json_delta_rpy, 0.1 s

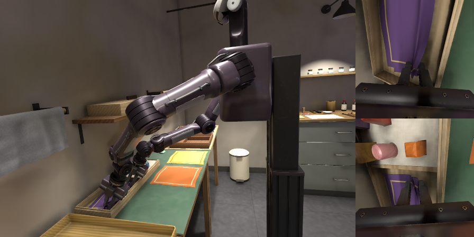R 619 -2 28, 47 1 -88, -88 0 -47, 16. L 618 199 28, 47 -1 -88, -88 0 -47, 16. Base. Camera 80 884 519, 27 -95 -17, -96 -26 -7

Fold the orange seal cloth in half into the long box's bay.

{"right": {"position": {"x": -1.9, "y": 0.0, "z": 3.4}}, "left": {"position": {"x": -1.2, "y": -0.4, "z": 3.3}}}
